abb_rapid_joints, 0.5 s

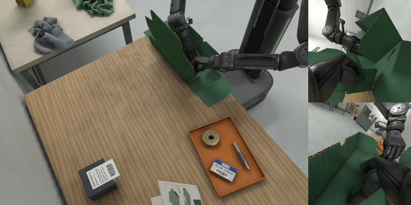R joints 47 25 -71 81 83 -55 -48, 461 -6 793, -6 3 -100, 3 100 3, 81, tips 12 -10 103, 18 89 104, 3 91 105, -11 90 102, -24 88 86. L joints 42 47 -66 95 84 -33 -73, 523 122 838, 49 -11 -87, 3 99 -11, 0, tips 12 -36 103, 18 -45 105, 4 -44 104, -10 -44 102, -25 -40 91. Torso joints 755. Base. Camera 1035 694 1872, -21 -45 -87, -85 52 -6
T_ROB_R: MoveAbsJ [46.6,25.4,-71.0,80.5,83.0,-54.8,-48.0], vmax, fine, tool0;
T_ROB_R: g_MoveTo 80.6;
T_ROB_R: Set_thumb [11.6,-10.1,102.6];
T_ROB_R: Set_index [17.5,89.5,104.0];
T_ROB_R: Set_middle [2.9,91.3,104.6];
T_ROB_R: Set_ring [-10.6,90.2,102.1];
T_ROB_R: Set_little [-23.7,87.9,85.7];
T_ROB_L: MoveAbsJ [41.9,47.0,-65.8,94.8,84.0,-32.7,-72.8], vmax, fine, tool0;
T_ROB_L: g_MoveTo 0.0;
T_ROB_L: Set_thumb [11.7,-35.8,103.4];
T_ROB_L: Set_index [17.6,-45.2,105.5];
T_ROB_L: Set_middle [4.3,-44.5,104.5];
T_ROB_L: Set_ring [-10.5,-44.0,101.5];
T_ROB_L: Set_little [-24.9,-40.4,91.2];
Set_torso [755.0];
Set_base [0.0,0.0,0.0];

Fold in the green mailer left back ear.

T_ROB_R: MoveAbsJ [46.5,24.6,-71.4,78.7,82.6,-54.7,-47.8], vmax, fine, tool0;
T_ROB_R: g_MoveTo 73.0;
T_ROB_R: Set_thumb [14.7,-7.1,103.6];
T_ROB_R: Set_index [17.8,89.0,104.3];
T_ROB_R: Set_middle [-1.2,83.2,107.6];
T_ROB_R: Set_ring [-10.6,89.9,102.2];
T_ROB_R: Set_little [-23.7,87.8,85.8];
T_ROB_L: MoveAbsJ [42.0,46.2,-65.9,93.0,85.8,-33.6,-74.0], vmax, fine, tool0;
T_ROB_L: Set_thumb [21.1,-71.3,79.5];
T_ROB_L: Set_index [15.6,-22.8,92.8];
T_ROB_L: Set_middle [4.2,-32.5,97.7];
T_ROB_L: Set_ring [-9.1,-38.6,99.0];
T_ROB_L: Set_little [-18.7,-40.3,90.2];
Set_torso [753.7];
